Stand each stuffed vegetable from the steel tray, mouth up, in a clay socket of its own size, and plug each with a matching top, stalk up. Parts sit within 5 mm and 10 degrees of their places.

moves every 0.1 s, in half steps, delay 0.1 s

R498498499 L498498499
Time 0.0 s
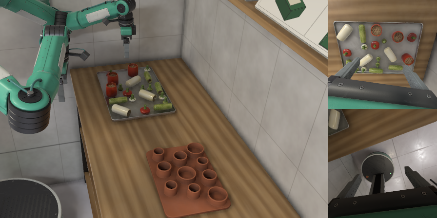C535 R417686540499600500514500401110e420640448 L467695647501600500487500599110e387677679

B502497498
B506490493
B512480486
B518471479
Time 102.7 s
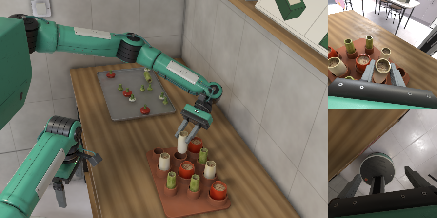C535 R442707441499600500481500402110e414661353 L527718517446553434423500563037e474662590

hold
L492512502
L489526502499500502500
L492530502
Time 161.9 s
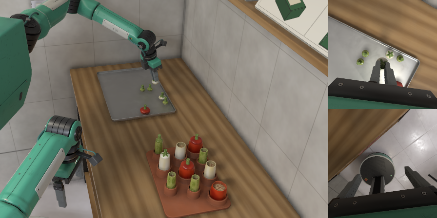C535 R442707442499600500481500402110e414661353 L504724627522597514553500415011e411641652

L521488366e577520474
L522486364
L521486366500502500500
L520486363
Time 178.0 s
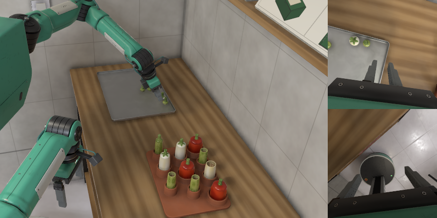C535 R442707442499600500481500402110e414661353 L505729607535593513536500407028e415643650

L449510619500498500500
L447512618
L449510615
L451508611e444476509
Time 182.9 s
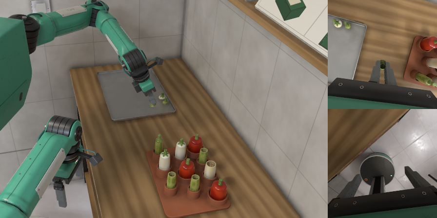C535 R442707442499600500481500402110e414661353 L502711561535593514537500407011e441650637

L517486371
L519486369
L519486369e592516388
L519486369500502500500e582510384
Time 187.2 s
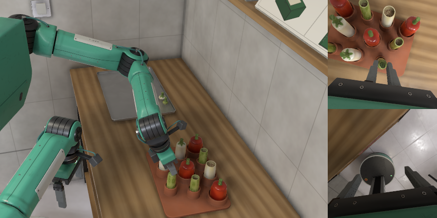C535 R442707441499600500481500402110e414660353 L519718481535593513535500406022e479664565

L496416550
L494448587e494470579
L493486617e480484604
L494512627
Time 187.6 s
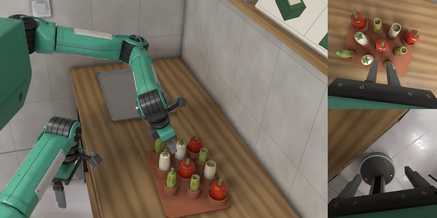C535 R442707441499600500481500402110e414661353 L518707498535593513535500406022e478658582

L494522630500500500503
L493524629
L492524626
L493524624
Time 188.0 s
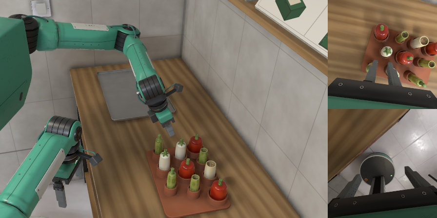C535 R442707441499600500481500402110e414660353 L517712526535593513535500406025e466658607

L493522624e437490590
L492522626e432484587
L490522625e430480578
L493522624
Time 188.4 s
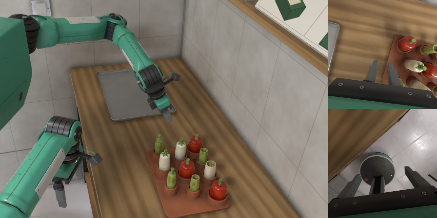C535 R442707441499600500481500402110e414661353 L516718554535593513535500406025e451655627

L493522624
L491522623
L493522624
L493522624
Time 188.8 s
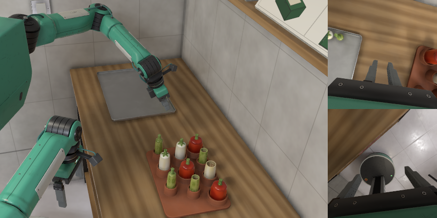C535 R442707442499600500481500402110e414661353 L515723581535593513535500406025e434651641

L492522626500500500503
L491522623
L492522622
L492520622501498498500
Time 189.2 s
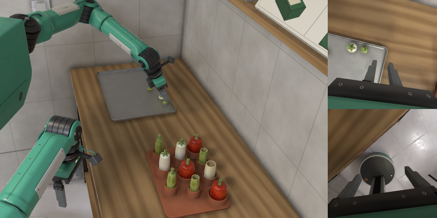C535 R442707442499600500481500402110e414661353 L513729609535593513535500406028e419646648

L493518613
L494514594
L495508566
L496504536
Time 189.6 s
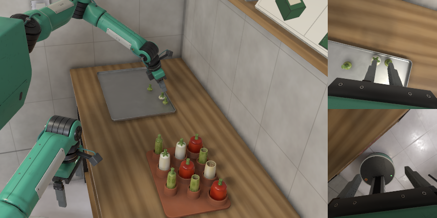C535 R442707442499600500481500402110e414661353 L512733630535593513536500407028e413643651

hold
hold
hold
hold
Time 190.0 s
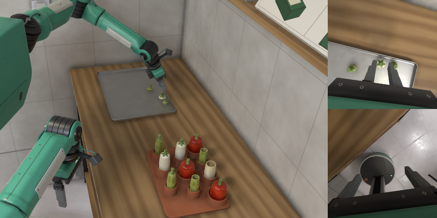C535 R442707442499600500481500402110e414661353 L512733631535593513536500407028e412643651

hold
L498496496
hold
L498496496
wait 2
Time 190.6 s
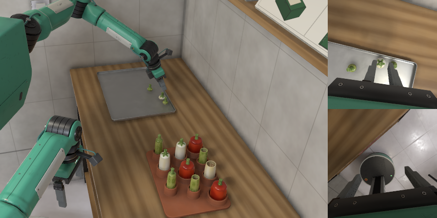C535 R442707442499600500481500402110e414661353 L512733631535593513536500407028e413643651

L497524498
L496552499
L496556499
L496542499
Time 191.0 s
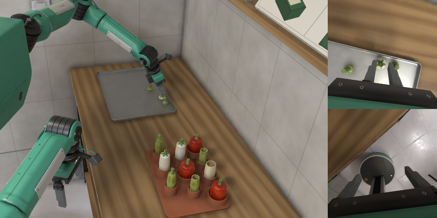C535 R442707442499600500481500402110e414661353 L512742631535593513536500407028e415645650

L497522498
L498506499
L498500499500500500480
hold
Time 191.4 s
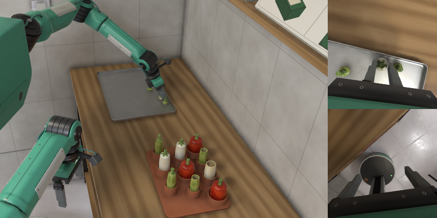C535 R442707442499600500481500402110e414660353 L512745631535593513536500407022e416647650

hold
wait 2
L497504498500500500497
L497504498500500500497
L497504498500500500497
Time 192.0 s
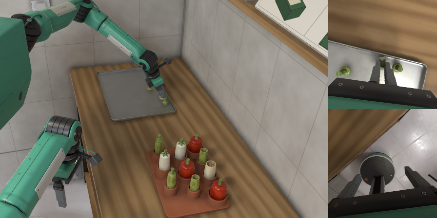C535 R442707442499600500481500402110e414661353 L512745631535593513536500407011e416647650

L497504498500500500497
L497504498500502500497
L497504498499502502497
L497504498499500502497
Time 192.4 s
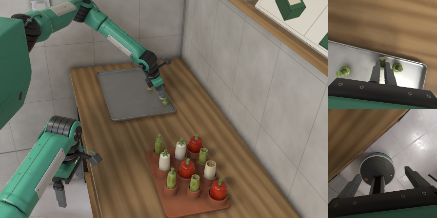C535 R442707442499600500481500402110e414661353 L512744631536592513535500406011e416646650

L497504498500500500497
L497504498500500500497
L498504499499500502497
L498504499499500502497
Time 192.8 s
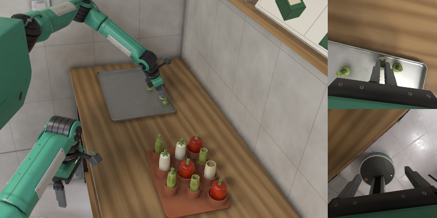C535 R442707442499600500481500402110e414661353 L512744631536592513535500406011e416647650

L497504498500500500497
L497504498500500500497
L497498498500500500497
L497474498500500500497
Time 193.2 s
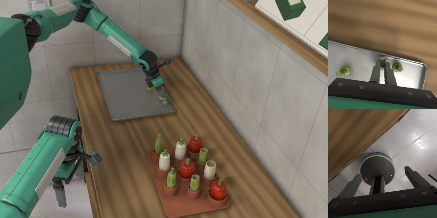C535 R442707442499600500481500402110e414661353 L512744631535593514535500406011e416646650

L499444494500500500497
L505412477500500500504
L509402453
L520420422e525496495
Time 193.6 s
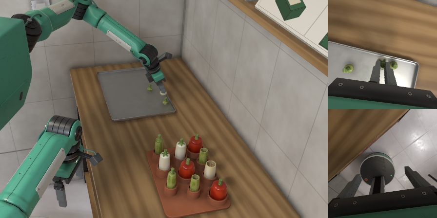C535 R442707442499600500481500402110e414660353 L513731628535593514535500406011e413643651

L529448393
L536468378
L531482375
L531482375
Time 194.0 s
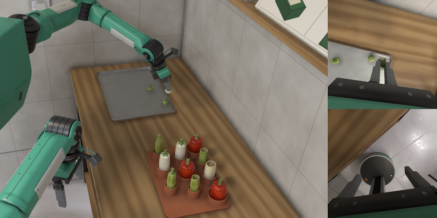C535 R442707442499600500481500402110e414661353 L520721604535593514535500406011e427647645

L530482377
L532482373
L531484375500502500500e585522436
L531482375e585516429
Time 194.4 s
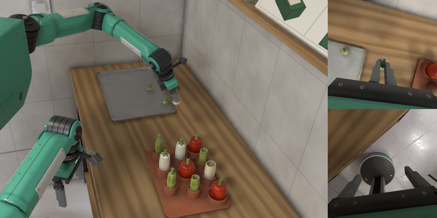C535 R442707442499600500481500402110e414660353 L527718577535593514535500406011e445652633

L531482375e582516422
L531482375e581516412
L533482376e578508405
L533482376498500499500
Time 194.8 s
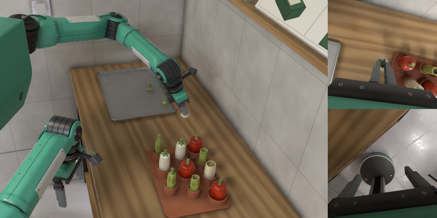C535 R442707442499600500481500402110e414661353 L535714550535593514535500406011e462655615

L530482377
L531482375
L531482375
L532482378
